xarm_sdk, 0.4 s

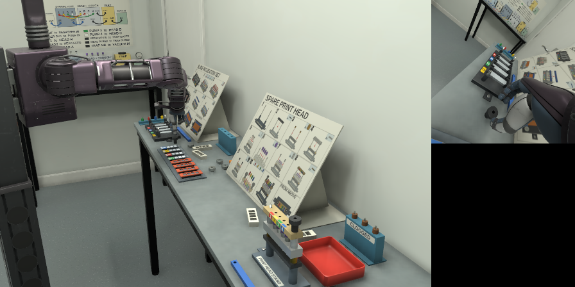R 537 94 56, 0 0 -100, 41 91 0, 37, tips 13 15 104, 20 64 105, 5 64 105, -8 34 55, -18 32 50. Base. Camera -210 -1372 559, 51 79 -33, 83 -55 -3
arm.set_servo_cartesian([536.6, 94.4, 55.6, 180.0, -0.2, 156.0])
arm.set_gripper_position(386)
arm.move_thumb(12.6, 14.8, 104.2)
arm.move_index(20.5, 64.0, 105.4)
arm.move_middle(5.3, 64.1, 105.3)
arm.move_ring(-8.3, 33.9, 55.2)
arm.move_little(-17.5, 32.4, 50.1)
base.move(0.0, 0.0, 0.0)

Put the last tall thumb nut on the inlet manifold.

arm.set_servo_cartesian([536.1, 94.2, 28.0, 180.1, 0.4, 156.0])
arm.set_gripper_position(392)
arm.move_thumb(12.7, 14.7, 104.2)
arm.move_index(21.0, 64.8, 105.3)
arm.move_middle(5.5, 64.8, 105.4)
arm.move_ring(-8.3, 33.9, 54.7)
arm.move_little(-18.1, 32.4, 49.5)
base.move(0.0, 0.1, 0.0)
